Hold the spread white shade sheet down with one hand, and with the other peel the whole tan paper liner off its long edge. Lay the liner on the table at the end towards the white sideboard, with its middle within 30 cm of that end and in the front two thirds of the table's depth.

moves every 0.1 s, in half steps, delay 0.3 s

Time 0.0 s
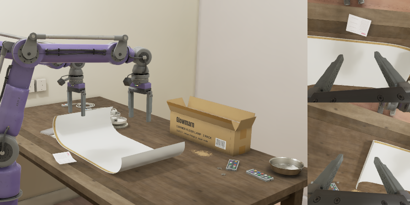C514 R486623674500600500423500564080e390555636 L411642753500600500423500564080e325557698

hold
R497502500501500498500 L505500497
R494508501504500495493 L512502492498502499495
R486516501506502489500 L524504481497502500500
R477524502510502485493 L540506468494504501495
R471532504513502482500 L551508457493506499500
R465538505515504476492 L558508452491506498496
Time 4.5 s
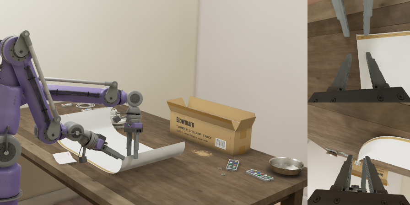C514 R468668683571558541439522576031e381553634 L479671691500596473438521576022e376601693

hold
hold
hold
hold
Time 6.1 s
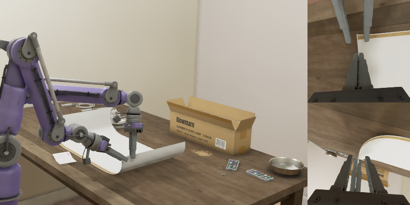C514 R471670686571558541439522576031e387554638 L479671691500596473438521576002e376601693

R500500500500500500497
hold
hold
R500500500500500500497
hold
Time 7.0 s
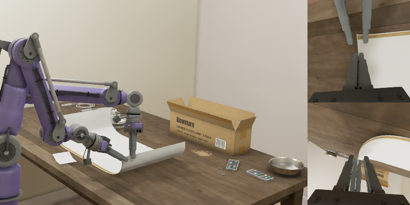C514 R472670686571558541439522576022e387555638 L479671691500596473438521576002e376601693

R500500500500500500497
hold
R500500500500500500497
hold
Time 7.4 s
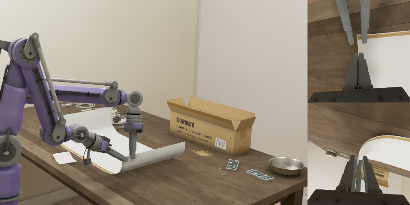C514 R472670686571558541439522576016e387555638 L479671691500596473438521576002e376601693

R500500500500500500497
hold
R500500500500500500497
hold
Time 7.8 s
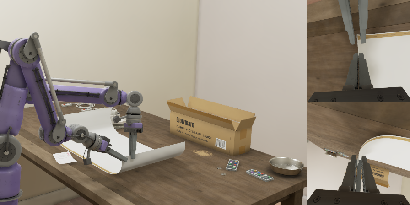C514 R472670686571558541439522576010e387555638 L479671691500596473438521576002e376601693

R500500500500500500497
hold
hold
hold
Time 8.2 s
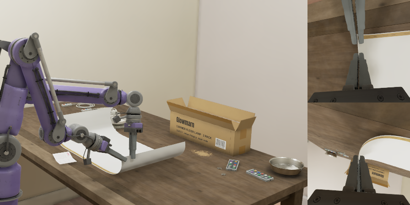C514 R472670686571558541439522576001e387555638 L479671691500596473438521576002e376601693

hold
R498500499500500500507
hold
R495500496
R494500495
R491500492
R486500491
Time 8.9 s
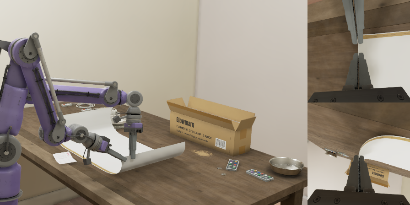C514 R471670686571557541439522576002e387555638 L479671691499596473438521576002e376601693

R485500490
R483502486
R482502485
R482500485499500502500
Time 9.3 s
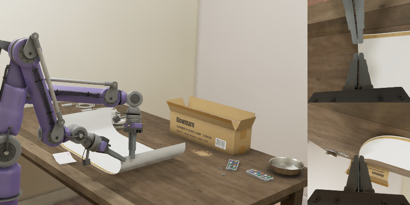C514 R470670685571557541439522576002e387555638 L478671690498596472439521576002e376601693

R482500485
R480500486
R482500487
R486500489
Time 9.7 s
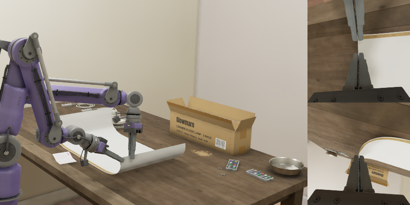C514 R469670683572556541439522576001e387554638 L478671690498596472439521576002e376601693

R491500492
R495500496
hold
hold
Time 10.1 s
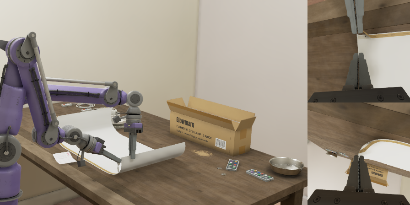C514 R466670681571557541439522576001e385554636 L479671691499596473438521576002e376601693

hold
hold
R500500500500500500490 L500500500500500500510
L500500500500500500505
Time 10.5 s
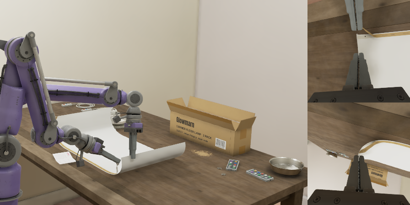C514 R465670681571557541439522576001e385554636 L479671691500596473438521576002e376601693

L500500500500500500511
hold
hold
hold
L500500500500500500511
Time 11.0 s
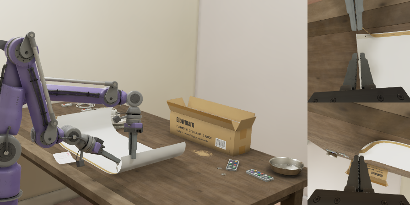C514 R465670681571557541439522576001e385554636 L479671691500596473438521576011e376601693

L500496503
L499488504500500500507
L498480509502496501500
L494474516502492501506
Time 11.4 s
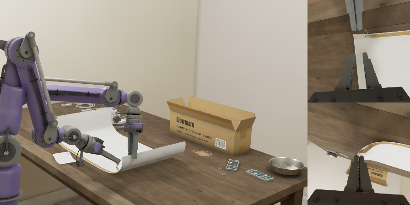C514 R465670681571557541439522576001e385554636 L479671691500596473438521576024e376601693

L491478524502484501500
L484486528503476503510
L480498533505470504500
L478508536503466505509
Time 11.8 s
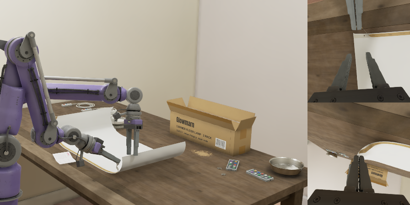C514 R465670681571557541439522576001e385554636 L478666694500596474435520573037e375598694

L475514536503464505500
L476516535506464505509
L476516535506464505500
L475514536505464507509
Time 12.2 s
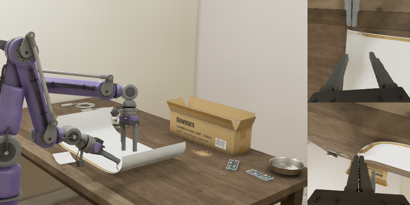C514 R465670681571557541439522576001e385554636 L474666701503597477419516556056e370591697

L475514536505464507500
L475516536505464504506
L475516536505464504500
L475518536506464505500
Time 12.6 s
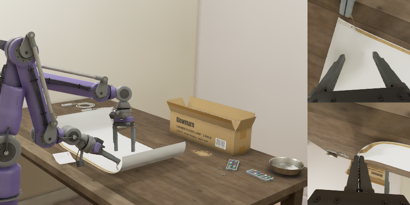C514 R465670681571557541439522576001e385554636 L468670709505598482406510532074e366586698

L475520536505464507500
L475524536505464507500
L475526536506464505500
L476526535505464504500
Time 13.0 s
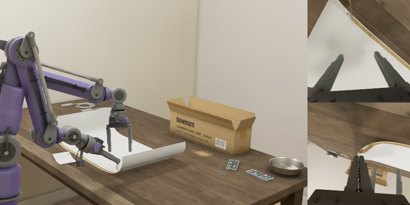C514 R465670681571557541439522576001e385554636 L463674717506599487400506505080e363583700

L475524536505464504500
L475524536505464507500
L473526535505464507500
L475526536506464505500
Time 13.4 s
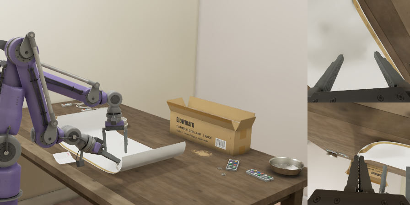C514 R465670681571557541439522576001e385554636 L458679725505600492403503477080e361582703

L476524535505466504500
L477524531505470504500
L481524526503476505500
L487524518502482504500
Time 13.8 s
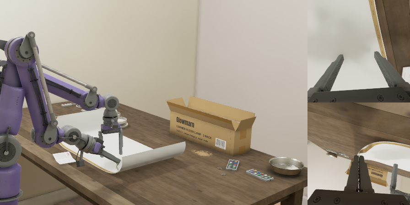C514 R465670681571557541439522576001e385554636 L452685733503600497412501452080e361583705

L492524509502490501500
L496522502
L500520500
L500518500500500500500
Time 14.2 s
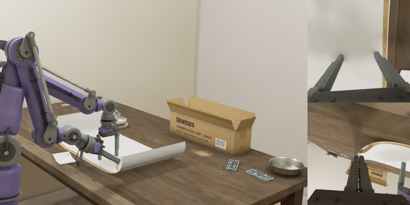C514 R465670681571557541439522576001e385554636 L449690738500600500422500438080e361584707

L500518500
L502520501
hold
hold
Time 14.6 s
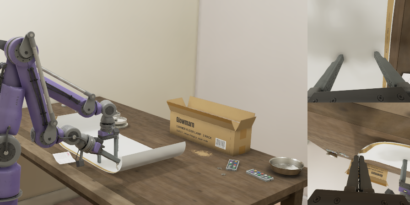C514 R465670681571557541439522576001e385554636 L448693738500600500422500437079e362585707

hold
hold
R503502503
R505502504
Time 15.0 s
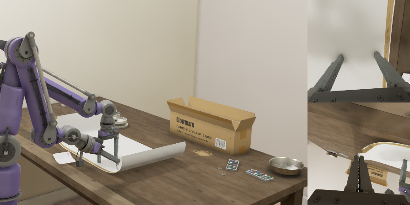C514 R465670681571557541439522576001e385554636 L448693738500600500422500437079e362585707

hold
hold
R502500501
hold
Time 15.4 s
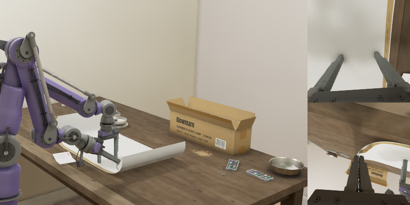C514 R465670681571557541439522576001e385554637 L448693738500600500422500437079e362585707

hold
hold
R501498506502500501500 L502516501
R498492509503500503500 L502510501
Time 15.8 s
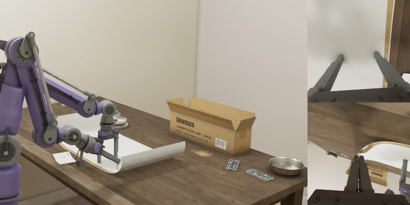C514 R465670681571557541439522576001e385554637 L448693738500600500422500437079e362585707

R496484515506500505500
R491478521509500508500
R487472528512498510500
R486466533515498513500
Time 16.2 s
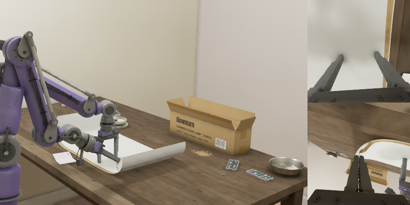C514 R465668683570558542438519577001e381553634 L448693738500600500422500437080e362585707

R485462534515500513500
R486462533515500513500
R487462531515500513500
R488462527517500511500
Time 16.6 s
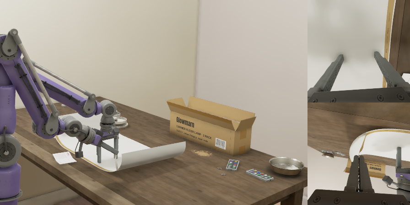C514 R462661689565559548437505578001e370551626 L448693738500600500422500437080e362585707

R490460525515500510500
R492456522514500511500
R492456522515498513500
R493456521517498511500
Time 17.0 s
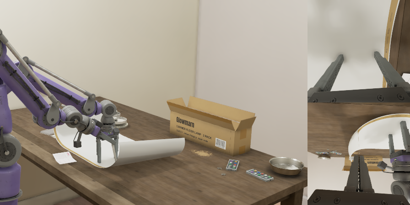C514 R459652695560559555438491578001e360551619 L448693738500600500422500437079e362585707

R493454521515500510500
R493454521514500511500
R493460518512500510500
R496468515511500509500
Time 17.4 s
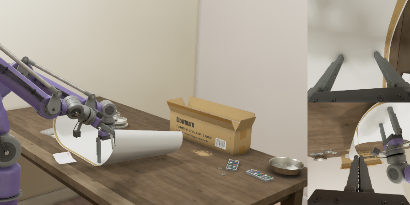C514 R457642699554557562439477576001e352552614 L448693738500600500422500437080e362585707

R498478512508500506500
R499488507506500502500
R499494504
hold
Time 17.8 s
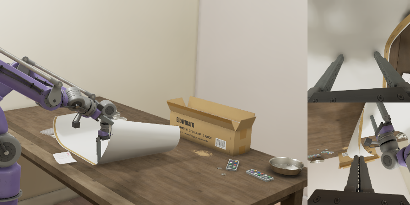C514 R456635703550556566441467573001e348553612 L448693738500600500422500437080e362585707

hold
hold
hold
hold
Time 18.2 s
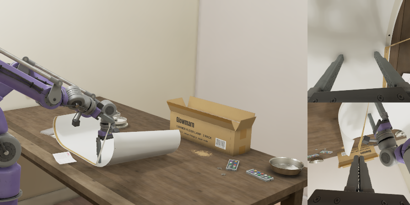C514 R456634703550555567441466573001e348553612 L448693738500600500422500437079e362585707

hold
hold
hold
hold
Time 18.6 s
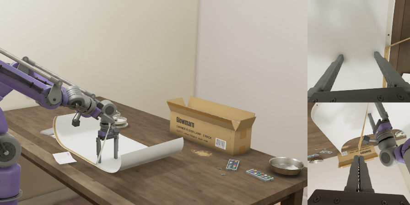C514 R456634703550555567441466573001e348553612 L448693738500600500422500437079e362585707

hold
hold
hold
hold
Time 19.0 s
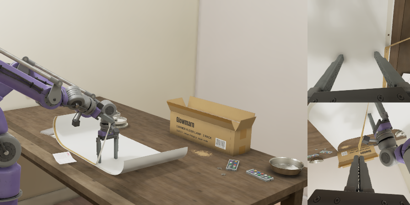C514 R456634703550555567441466573001e348553612 L448693738500600500422500437079e362585707

hold
hold
hold
hold
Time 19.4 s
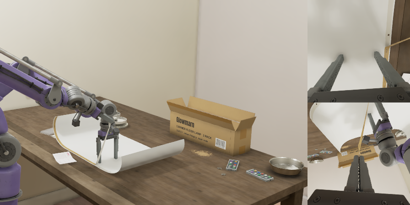C514 R456634703550555567441466573001e348553612 L448693738500600500422500437079e362585707

hold
hold
hold
hold
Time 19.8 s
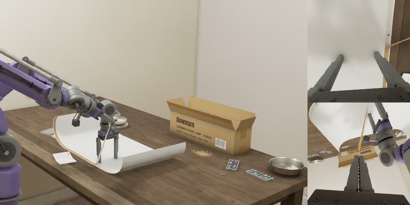C514 R456634703550555567441466573001e348553612 L448693738500600500422500437079e362585707

hold
hold
hold
hold
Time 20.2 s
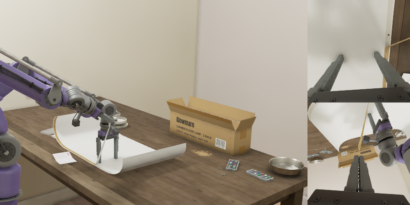C514 R456634703550555567441466573001e348553612 L448693738500600500422500437079e362585707

hold
hold
R501498498502500501500
R500492497503500503500
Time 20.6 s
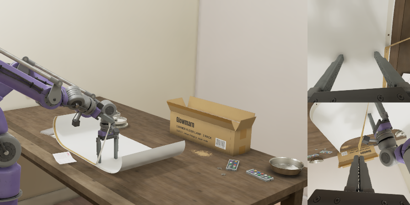C514 R456634703550555567441466573001e348553612 L448693738500600500422500437079e362585707

R500484497505500504500
R499478494506500505500
R498472490506500505500
R498468490508500506500
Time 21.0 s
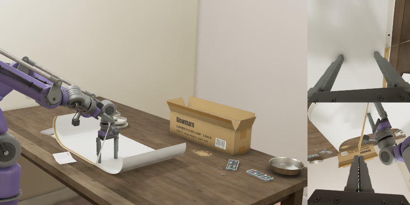C514 R456632702550554568441464572001e346554612 L448693738500600500422500437079e362585707

R498466490509500508500
R498466490509500508500
R499468489508500506500
R499468489508500506500
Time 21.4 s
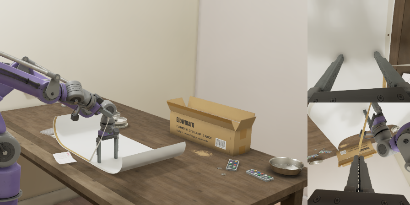C514 R455625700547553571443457570001e340555611 L448693738500600500422500437079e362585707

R498470490508500506500
R498474493508500506500
R500482497
R501490498503500503500
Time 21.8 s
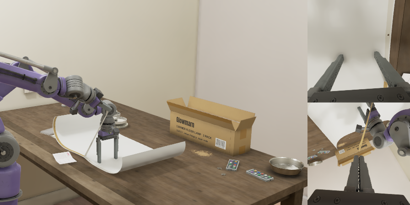C514 R454618697544551574446450567001e335557612 L448693738500600500422500437079e362585707

hold
hold
hold
hold
